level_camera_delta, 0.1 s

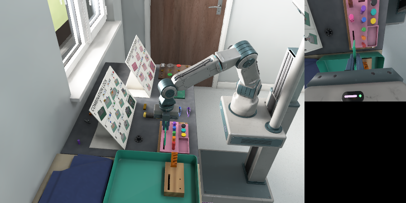R 63 825 862, 0 100 -1, 100 0 -9, 6. Base. Camera 1005, 0 61 79, 100 0 0

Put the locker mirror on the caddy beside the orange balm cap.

R498529528500500500494 B500500500
